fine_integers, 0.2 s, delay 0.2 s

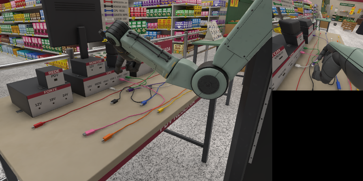R 65 -609 128, -5 -47 -88, -100 8 2, 12, tips 22 34 129, 23 78 130, 8 52 89, -14 48 80. Base. Camera 660 -23 365, -70 -61 -37, -64 76 -3
6502,-60902,12828,18657,-20039,4486,1204,2209,3415,12871,2323,7834,13032,781,5223,8935,-1351,4841,8014,0,0,0

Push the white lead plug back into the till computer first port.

4830,-65611,8092,18563,-20122,4472,1252,2209,3408,12872,2309,7834,13034,777,5236,8927,-1349,4846,8018,-15,0,1
